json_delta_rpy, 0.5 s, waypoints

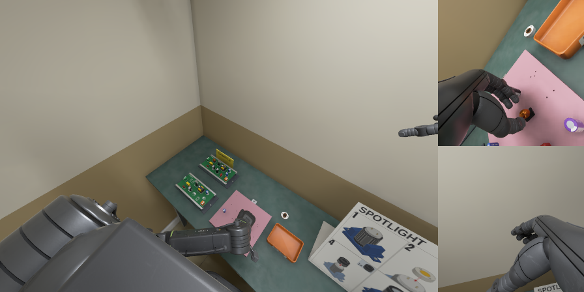R 480 -163 582, 46 57 -68, 77 -64 -1, 81, tips 13 -10 103, 18 89 104, 3 90 105, -11 90 102, -24 88 86. L 365 59 53, 5 21 -98, -98 21 0, 21, tips 13 -22 104, 20 -56 105, 6 -56 105, -9 -34 55, -18 -33 50. Base. Camera 122 39 757, 60 34 -72, 49 -87 0

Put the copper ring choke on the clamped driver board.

{"right": {"position": {"x": 0.0, "y": -0.2, "z": 0.0}}, "left": {"position": {"x": 1.4, "y": 0.7, "z": -11.9}, "grip": 0.27, "thumb": {"thumb_x": 0.0, "thumb_y": -0.1, "thumb_z": 0.0}, "index": {"index_x": 0.0, "index_y": 0.1, "index_z": 0.0}, "ring": {"ring_x": 0.0, "ring_y": 0.0, "ring_z": 0.1}, "little": {"little_x": 0.3, "little_y": 0.2, "little_z": -0.6}}, "base": {"forward": -0.1, "left": -0.1, "turn_left": 0.0}}
